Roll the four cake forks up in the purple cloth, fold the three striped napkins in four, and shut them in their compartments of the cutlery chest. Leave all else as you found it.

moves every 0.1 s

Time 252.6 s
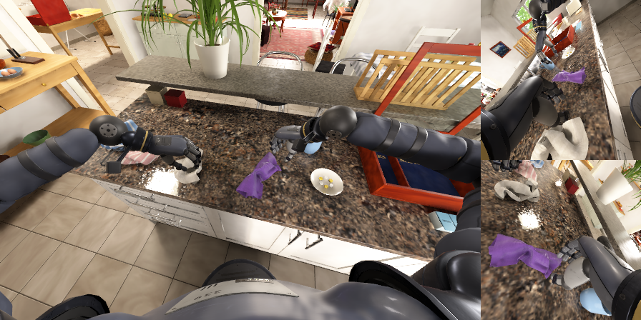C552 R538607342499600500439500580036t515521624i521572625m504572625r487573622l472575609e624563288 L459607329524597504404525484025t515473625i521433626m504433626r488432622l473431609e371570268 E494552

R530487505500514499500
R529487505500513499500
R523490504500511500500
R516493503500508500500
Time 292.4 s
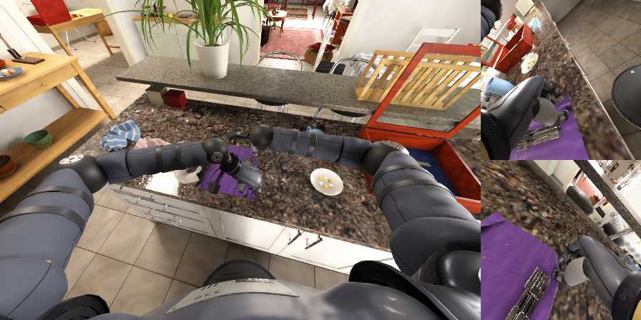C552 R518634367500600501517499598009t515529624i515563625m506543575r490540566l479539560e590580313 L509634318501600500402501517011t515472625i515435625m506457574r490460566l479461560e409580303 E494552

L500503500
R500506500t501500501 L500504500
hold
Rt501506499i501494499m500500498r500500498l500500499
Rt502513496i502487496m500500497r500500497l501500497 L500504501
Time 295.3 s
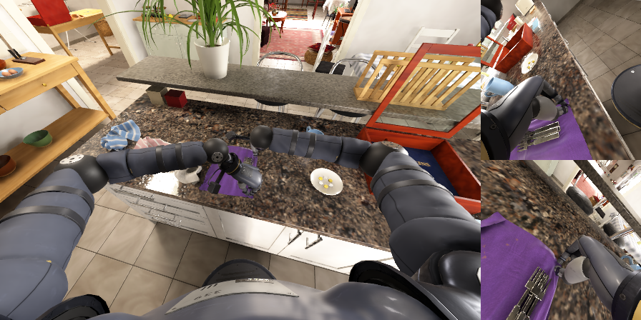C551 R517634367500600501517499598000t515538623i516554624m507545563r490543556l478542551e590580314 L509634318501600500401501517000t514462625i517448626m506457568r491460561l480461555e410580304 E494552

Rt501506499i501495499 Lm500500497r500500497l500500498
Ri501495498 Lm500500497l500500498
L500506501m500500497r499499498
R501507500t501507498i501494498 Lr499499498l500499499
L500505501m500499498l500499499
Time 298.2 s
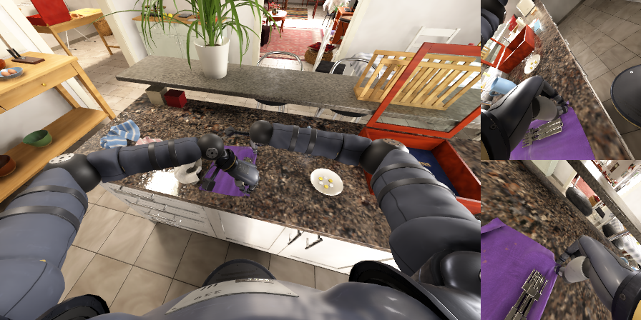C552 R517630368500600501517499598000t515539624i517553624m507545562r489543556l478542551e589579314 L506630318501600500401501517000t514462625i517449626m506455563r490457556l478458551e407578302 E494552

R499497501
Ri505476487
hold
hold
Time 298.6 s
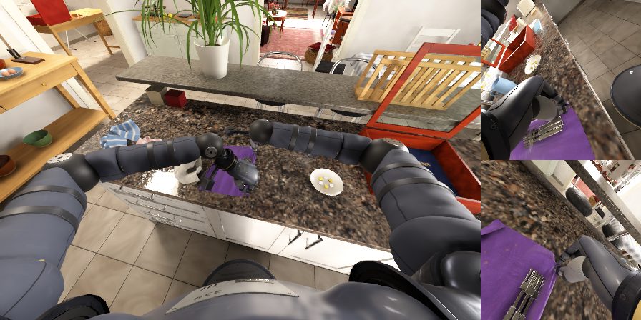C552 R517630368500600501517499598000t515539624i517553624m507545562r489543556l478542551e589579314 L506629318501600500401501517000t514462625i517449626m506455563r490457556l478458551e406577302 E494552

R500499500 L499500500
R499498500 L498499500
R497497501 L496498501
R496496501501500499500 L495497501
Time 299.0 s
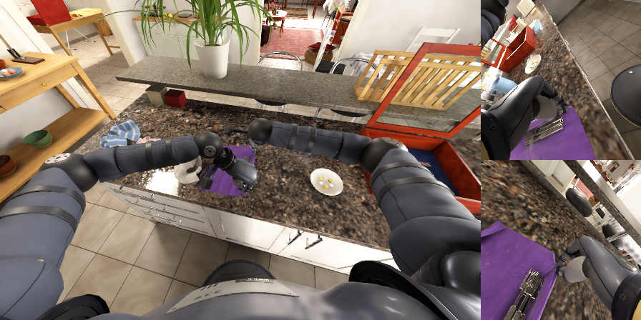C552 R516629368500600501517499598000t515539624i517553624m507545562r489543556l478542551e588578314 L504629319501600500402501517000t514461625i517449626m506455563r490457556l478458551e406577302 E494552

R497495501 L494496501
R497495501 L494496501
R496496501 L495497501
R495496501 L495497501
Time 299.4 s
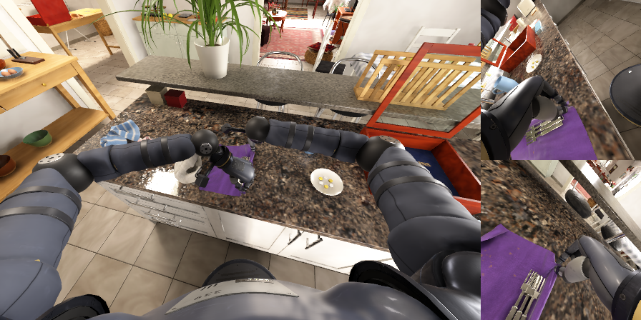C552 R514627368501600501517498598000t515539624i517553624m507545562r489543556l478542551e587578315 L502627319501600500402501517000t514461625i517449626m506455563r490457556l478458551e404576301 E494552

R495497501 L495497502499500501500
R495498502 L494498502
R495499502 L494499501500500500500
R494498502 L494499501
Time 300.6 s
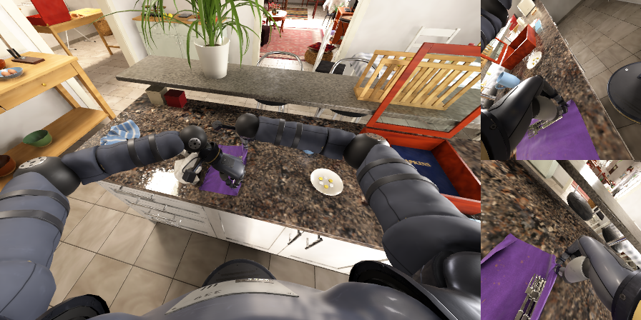C552 R507626370501600501517498598000t515539624i517553624m507545562r489543556l478542551e580578318 L494626322501600500402501517000t514461625i517449626m506455563r490457556l478458551e398575298 E494552

R495501502 L494501502
R494501501 L494501502
R495501501e496497502 L495501501
R497501501 L497501500
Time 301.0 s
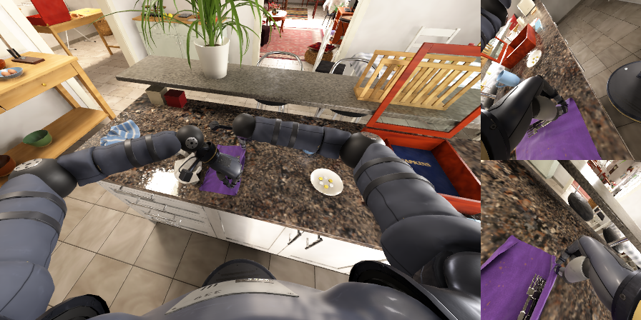C552 R505627371501600501517498598000t515539624i517553624m507545562r489543556l478542551e577578318 L492627322501600500401501517000t514461625i517449626m506455563r490457556l478458551e397576297 E494552

hold
hold
hold
R499500500 L499500500
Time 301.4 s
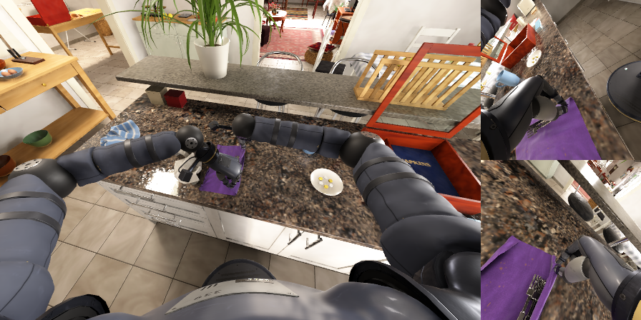C552 R504627371501600501517498598000t515539624i517553624m507545562r489543556l478542551e577577319 L492627322501600500402501517000t514461625i517449626m506455563r490457556l478458551e397576297 E494552

R498501500 L498501500500500499500
R496502501 L497502500500500498500
R495502501 L497503500499500497500
R495502501 L497503500499500497500
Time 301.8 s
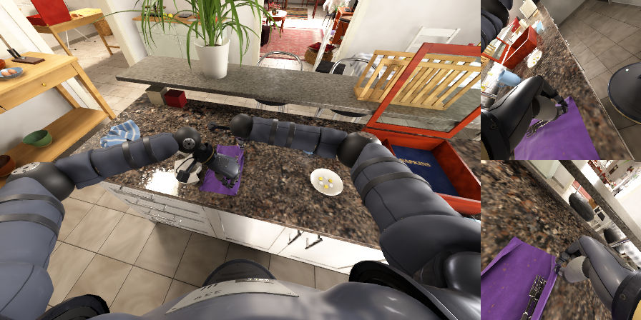C552 R503627371501600502517498598000t515539624i517553624m507545562r489543556l478542551e575578319 L491628322504600499402504517000t514461625i517449626m506455563r490457556l478458551e395577295 E494552

R496502501 L497502500500500497500
R496502501500500501500 L497502501500500497500
R495502500 L497503500
R495502500 L497503500500500498500
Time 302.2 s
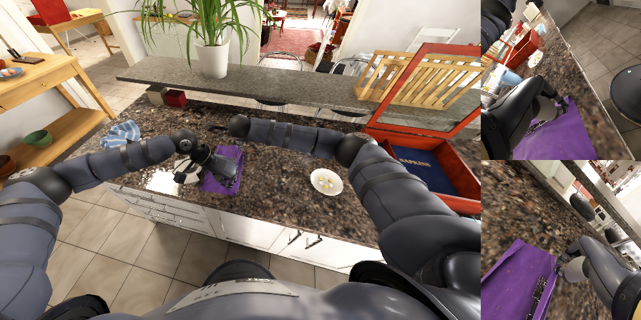C552 R501628371500600501517499598000t515539624i517553624m507545562r489543556l478542551e574579319 L490629323507600499402507517000t514461625i517449626m506455563r490457556l478458551e394578293 E494552

R495503501 L498502501500500497500
R496503501499500500500 L498503501499500497500
R496503501 L498504500499500497500
R497503501500500500500 L498504500499500497500
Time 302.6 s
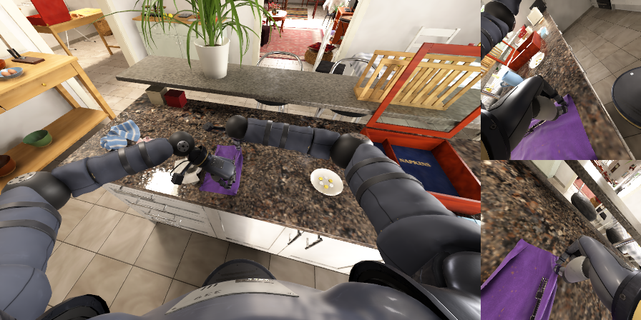C552 R499630372500600500517500598000t515539624i517553624m507545562r489543556l478542551e572579319 L489630323512599498402512517000t514461625i517449626m506455563r490457556l478458551e393580291 E494552

R497504501 L499503500500500497500
R497504500 L499503500500500497500
R497504500 L498504500499500497500
R497504501 L498504500499500497500
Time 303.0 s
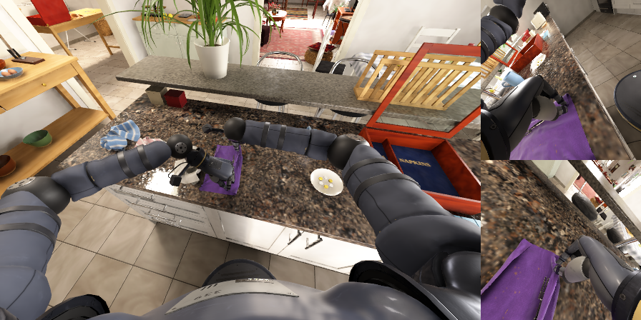C552 R498632372500600501517499598000t515539624i517553624m507545562r489543556l478542551e570580319 L488632323516599497403517517000t514461625i517449626m506455563r490457556l478458551e392582290 E494552

R497504501 L499503500
R498503501 L499503500500500498500
R499502501 L500502500500500498500
hold
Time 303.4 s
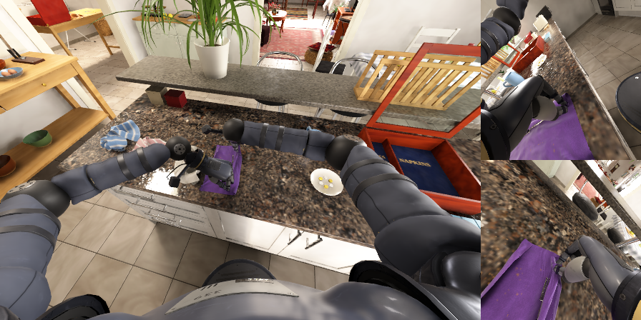C552 R497633372500600501517499598000t515539624i517553624m507545562r489543556l478542551e569581319 L488633323519598497403519517000t514461625i517449626m506455563r490457556l478458551e391584288 E494552

R499501500
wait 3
Ri505476488 Li505529485
Rt503518492i503483492m500500502r500499502l500499501 Lt503477490i503520490m500500503r500501502l500501501
Rt501503498i500498498m500499507r500499503l501499503 Lt502494496i500503497m500501507r500502507l501501503
Rt500493501i498509501m499500508r500498508l501498507 Lt501506499i498491500m500500508r500502506l501502507
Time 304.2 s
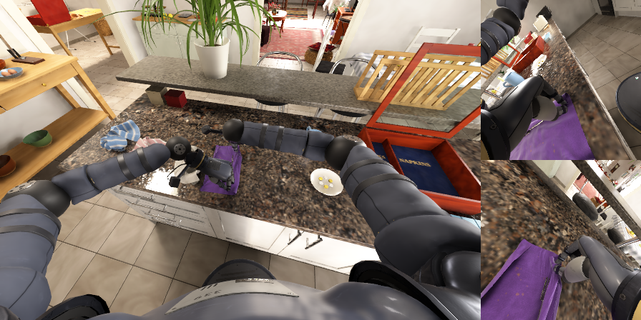C552 R497633372500600501517499598000t515539623i520553625m507544565r490542558l478541552e569581319 L488633323519598497403519517000t514461625i517448626m506456566r490458558l478459552e391584288 E494552

Rt500491501i496511501r500498507l501498506 Lt501508500i498489500m500500506l501501505
Rt500490501i497511501m500500502 Lt501509501i498488500m500500502r500500502l500501503
Rt500495500i499505500m500500502r500499503l500499502 Lt500505500i499494500m500500502r500500502l500500502
Rt500499500i499501500m500500502l500500502 Lt500501500i500499500m500500502
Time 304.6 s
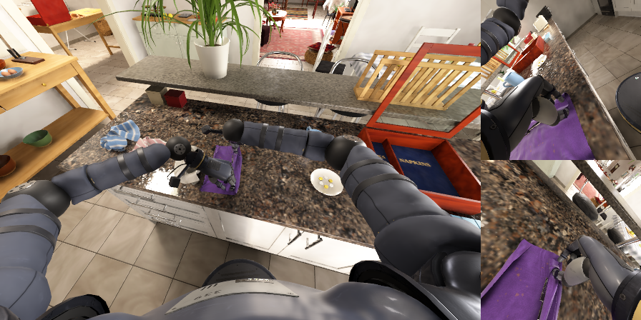C552 R497633372500600501517499598010t515529624i515564625m506544571r490540565l478539558e569581319 L488633323519598497403519517008t515469624i515437625m506456571r490459563l479461557e391584288 E494552

Ri500499500m500500502 Lr500500502l500500502
Rt501506499i501496499m500499502l501500500 Lm500500502r500500502
Rt501513497i502489497m500499499r500501498l501500498 Ll500500501
Rt502518494i503484494m500500497r500500497 Lr500500502
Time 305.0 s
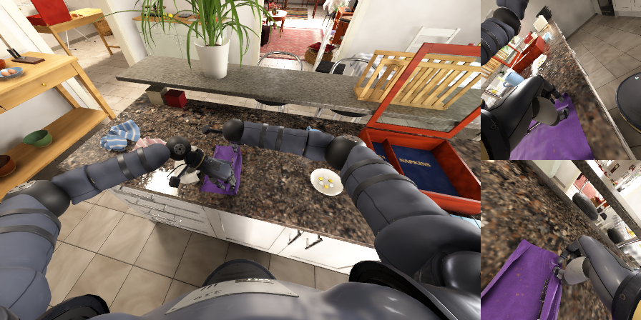C552 R497633372500600501517499598000t516537623i517557623m506544572r490540565l479539558e569581319 L488633323519598497403519517007t515469624i515438625m506456574r490459565l478461559e391584288 E494552

Rt501514496i502488496m500500497l501500497
Rt500506499i500496499m500500497r500500497
Rt500502500i500499500m500500497r500500497l501501497
Rt499500500i499500500m500500497
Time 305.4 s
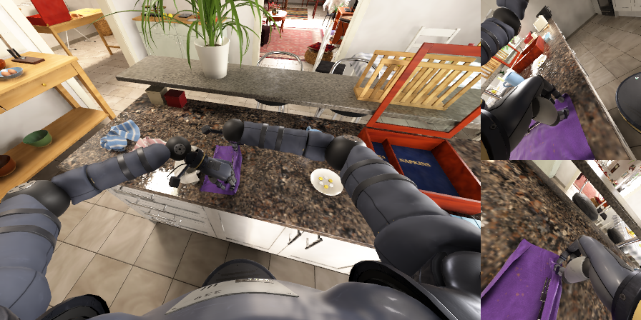C552 R497633372500600501517499598000t516540623i517556623m506544568r490540561l479540555e569581319 L488633323519598497403519517007t515469624i515438625m506456574r490459566l478461559e391584288 E494552

Ri500501501m500500497r500500497l500500498
R500499500t499498501i499502501r500501498l500501498 L499499500e499496501
R500493500t500497501i500503501m499500500r500501499l500501500 L498493500
R499486500m500500502r500501501l500500501 L497485500
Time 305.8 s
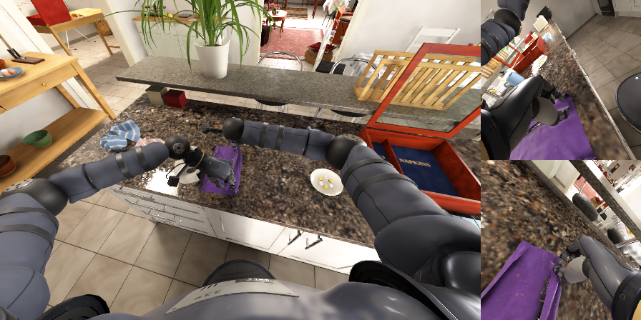C552 R496631372500600501517499598000t515538623i516558624m506544567r490541559l479541554e569581319 L488631323519598497403519517007t515469624i515438625m506456574r490459566l478461559e391583288 E494552

R497478501m500500503r500500503l500499502 L494477500500499500500
R496473501500498500500t500493501i499505501m500500504r500499505l500500504 L489472501500497500500
R494475503500493500500m500501504l500500503e501484505 L483475503500492501500
R496486503500494500500r500500504l500500503 L487488502499492502500
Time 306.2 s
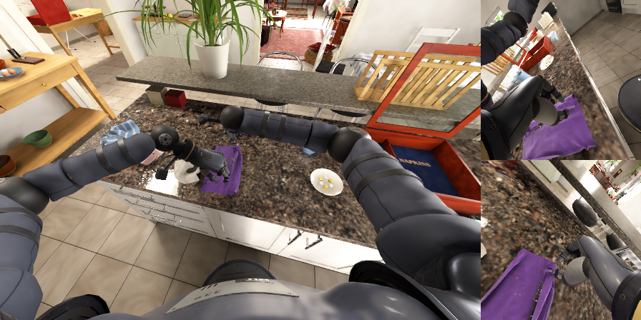C552 R495621374500600501512499599007t515532624i516562625m506544571r490540564l478540557e569575321 L482621324518598498402518509007t515469624i515438625m506456574r490459566l478461559e386577287 E494552

R499496501m500500502r500500502
R500500501500499500500m500500502
R501500501l501500501
Rm500500501 L500500500
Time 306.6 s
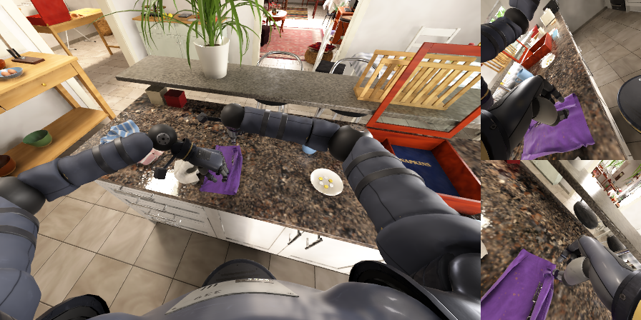C552 R495621374500600501510499599008t515530624i516563625m506544573r490540566l479540559e569574321 L482621324518598498402518508007t515469624i515438625m506456574r490459566l478461559e385576286 E494552

Rt500498500i500502500m500499501l500499501 Lt500502500i499498500
R498500500500498500500t500494500i500506500 L498500499t500503500i499497500
R496500500500494500500 L497500500500500501500
R494499500500490500500 L495500500500500502500
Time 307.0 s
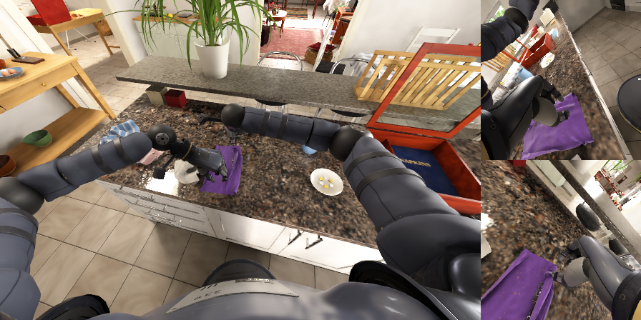C552 R493621374500600501504499600015t515525624i516568625m506544574r490540566l478539560e569574321 L481621324517599498402517508011t515472624i515435625m506456574r490459566l478461559e385576286 E494552

R492498501500486500500i499502500l501500500 L493500500500501502500i500499500m500501500
R491498501500484500500 L491500499501501502500
R491499500500484500500 L490500500501500503500
R491499500500484501500 L491500500500501503500
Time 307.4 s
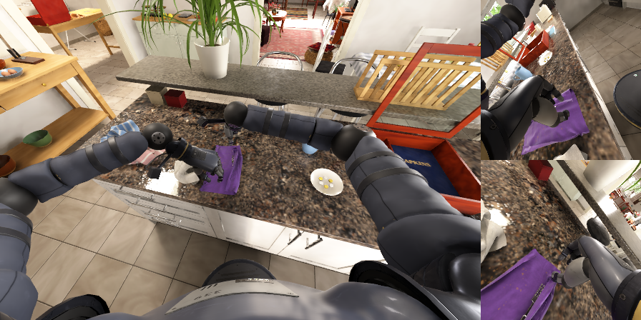C552 R489620374500600501481499598017t515525624i515569625m506544574r490540566l479539560e571574321 L477621324513599498401513509011t515472624i515435625m506457574r490459566l478461559e383575284 E494552

R491498501500484501500 L491500500500501503500
R491499501500484500500 L491500500
R490499501500484500500e501495501 L491500500501500502500
R489498500500483501500e501495501 L491500499500501503500
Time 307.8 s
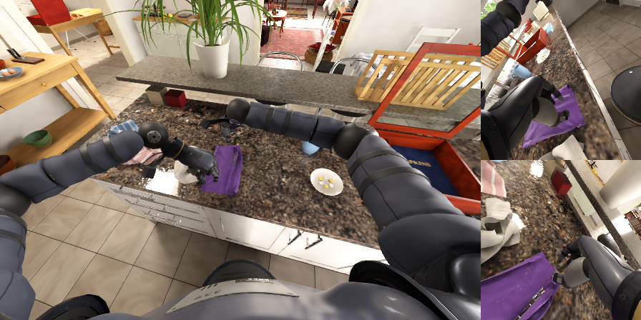C552 R485620374500600501458499591017t515525624i515569625m506544574r490540566l479539560e571573321 L473621324510600499401510510011t515472624i515435625m506457574r490459566l478461559e382574283 E494552

R490498500500484501500e500497501 L491500499500501503500
R491498501500484500500 L491500500500501503500
R491499501500484500500 L491500500500501503500
R491498501500484501500 L491500500501500503500
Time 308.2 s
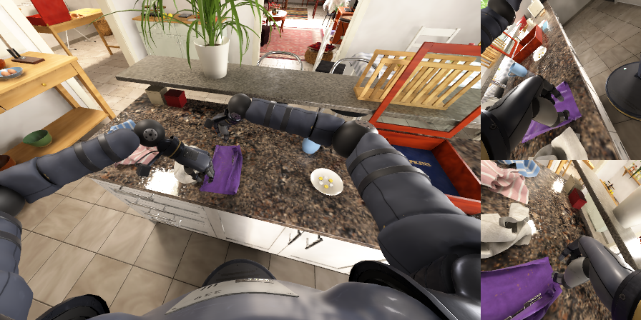C552 R481619375500600500437499578017t515525624i515569625m506544574r490540566l479539560e570571322 L469621324505600499401505511011t515472624i515435625m506457574r490459566l478461559e381573282 E494552

R490499500500484501500 L491500500501500502500
R490499500501484500500 L491501499500501502500
R491499500500484500500 L491502500500501503500
R492502501500486500500 L493504500
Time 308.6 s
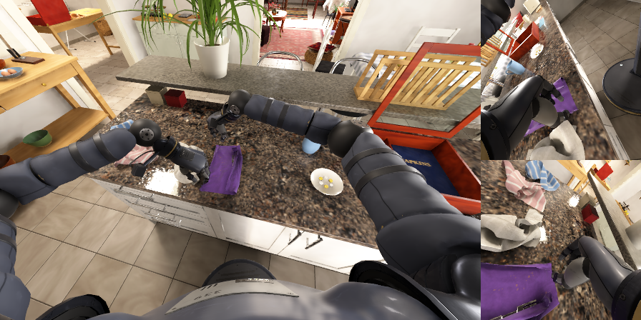C552 R477618375499600500420499560017t515525624i515569625m506544574r490540566l479539560e568571322 L465621324502600500401502512011t515472624i515435625m506457574r490459566l478461559e380572281 E494552

R495506501500490500500 L496507500500500501500
R497510500500494500500 L498509500
R499512499 L499509500
R500513499 L500510499
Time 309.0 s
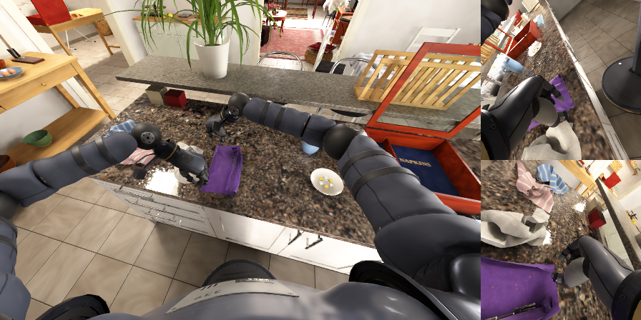C552 R476623375499600500416499554017t515525624i515569625m506544574r490540566l479539560e566573322 L464625324501600500401501512011t515472624i515435625m506457574r490459566l478461559e379573280 E494552

R501513500e500503499 L501510499
R500513500 L500509500
R500512500 L500509500
R500513500 L500510500
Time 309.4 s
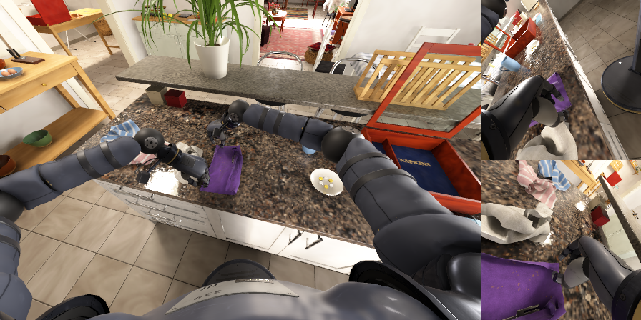C552 R476629375499600500416499554017t515525624i515569625m506544574r490540566l479539560e565576322 L464630324501600500401501512011t515472624i515435625m506457574r490459566l478461559e380575280 E494552

R501513500 L500509500e501500501
R501511500 L500507500
R500508500 L501506500
R499504500
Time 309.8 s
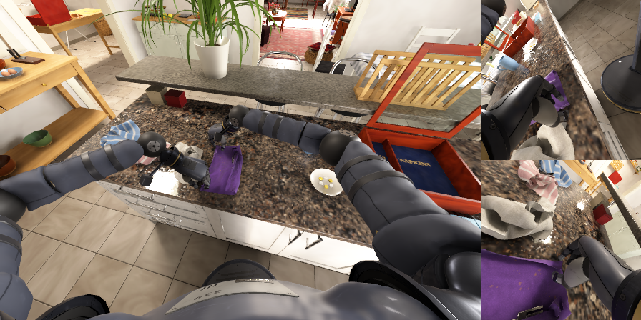C552 R476633375499600500416499554017t515525624i515569625m506544574r490540566l479539560e565578321 L464633324501600500401501512011t515472624i515435625m506457574r490459566l478461559e380575280 E494552

L500501500
R500500500
hold
Rt500502500i500499500 Lt500498500i500501500
Rt500505500i500495500 Lt500495500i500504500
Rt500505500
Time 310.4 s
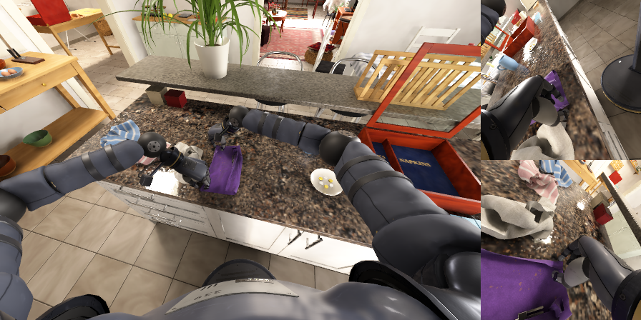C552 R476633375499600500416499554013t515527624i515567625m506543574r490540566l479539560e565578321 L464633324501600500401501512007t515469624i515437625m506457574r490459566l478461559e380576280 E494552

Rt500505500i500495500 Lt500495500i500505500
Rt500504500i500495500 Lt500496500i500505500
Rt500504500i501495500 Lt500496500i500505500
Rt500504500i501495500 Lt500496500i501505500
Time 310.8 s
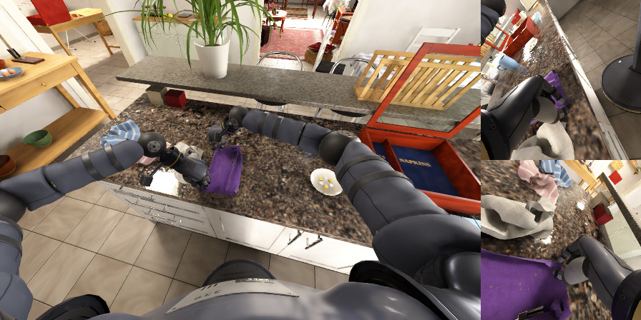C552 R476633375499600500416499554005t515532624i516561625m506543574r490540566l479539560e565578321 L464633324501600500401501512000t515464624i516442626m506457574r490459566l478461559e380576280 E494552

Rt500504500i501495500 Lt500496500i501505500
Rt500504500i500495500 Lt500496500i501505500
Rt500504500i500495500 Lt500496500i500505500
Rt500504500i501495500 Lt500495500i500505499
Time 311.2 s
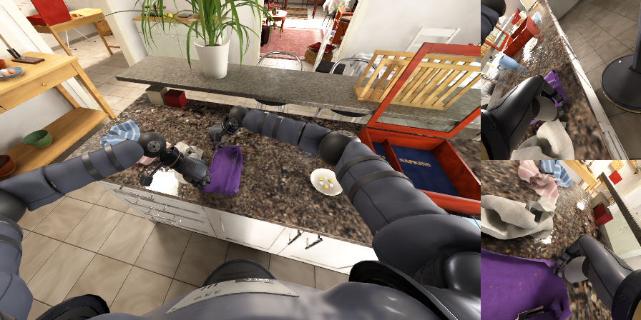C552 R476633375499600500416499554000t515537624i516555626m506543574r490540566l479539560e565578321 L464633324501600500401501512000t515461625i516447626m506457574r490459566l478461559e380576280 E494552

Rt500504500i501495500 Lt500494500i501506498
Rt500504500i501495499 Lt500493499
Rt500505500i501494499 Lt501490496i502509497r500500499
Rt500506500 Lt502477491i504520491m500500497r500500497l501500498
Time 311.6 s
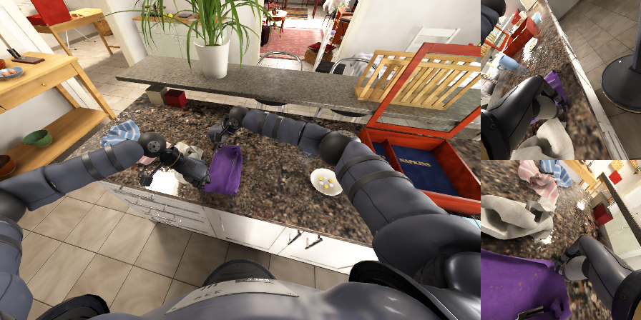C552 R476633375499600500416499554000t515540625i517552626m506543574r490540566l479539560e565578321 L464633324501600500401501512000t515461626i517449625m506457574r490459566l478461559e380576280 E494552

Rt499507500i500496499 Lt503467485i505530484
Rt500507499 Lt504466485i506530484m500500497r500500497l501500497
Rt501510496i501491497l500500499 Lm500500497r500500497
Rt502523491i504478490m500500497r500500497l500500498 Lm500500497l500500498
